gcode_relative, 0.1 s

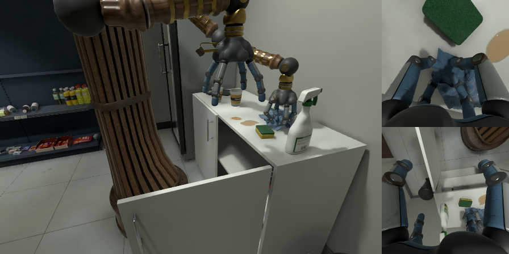R 676 -49 1100, 0 0 -100, 0 100 0, 195, tips 0 -110 179, 109 0 179, 0 109 179, -109 0 179. L 771 344 859, 0 0 -100, -84 -55 0, 38, tips 0 32 176, 25 0 175, 0 -26 175, -25 0 175. Camera 967 -645 1282, -57 70 -43, 79 61 -5

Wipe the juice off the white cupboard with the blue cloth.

T2 G91 G1 X-0.6 Y0.0 Z-5.8 A0.0 B0.0 C0.0 S44.9
T2 M100 (thumb) 0.0 3.5 2.8
T2 M100 (index) 8.6 0.0 3.8
T2 M100 (middle) 0.0 -8.6 3.8
T2 M100 (ring) -8.6 0.0 3.8
